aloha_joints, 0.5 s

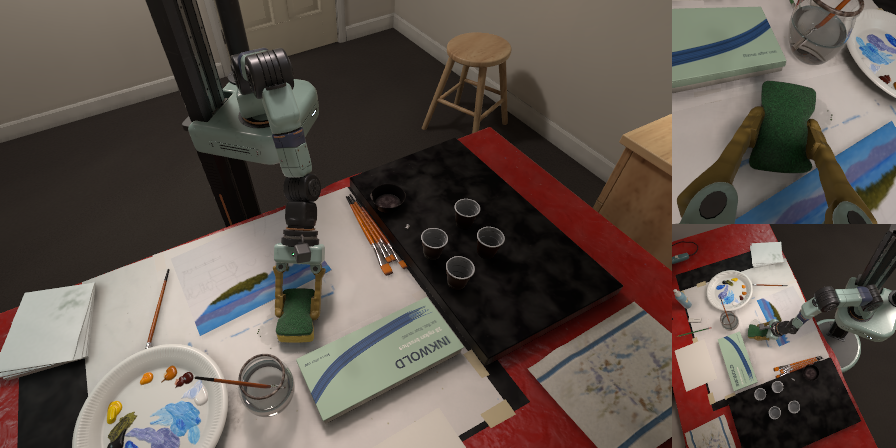R joints 50 57 98 -130 26 -27, 296 -398 22, 16 -71 -69, -98 -22 0, 48. Torso joints 631. Camera 544 -750 721, -27 61 -75, 94 33 -7
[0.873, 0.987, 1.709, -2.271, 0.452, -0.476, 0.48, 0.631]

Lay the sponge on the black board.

[0.983, 1.009, 1.651, -2.385, 0.383, -0.459, 0.46, 0.630]
